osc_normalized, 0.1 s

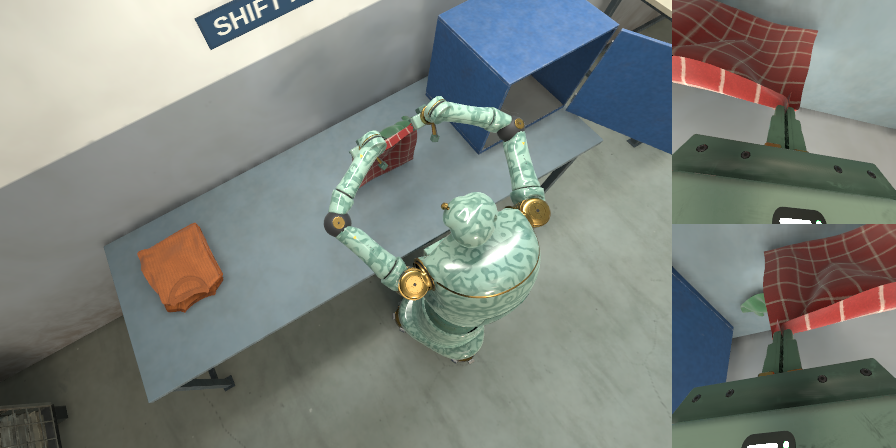R 624 -128 328, 50 1 -87, -1 100 1, 2. L 623 128 329, 50 -1 -87, -2 100 -2, 2. Base. Camera -107 479 1547, 39 -9 -92, -47 -87 -11

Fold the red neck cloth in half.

[0.019, 0.006, -0.048, -0.003, -0.010, -0.001, 1.00, 0.017, -0.001, -0.048, 0.000, 0.000, 0.000, 0.99, 0.000, 0.000, 0.000]
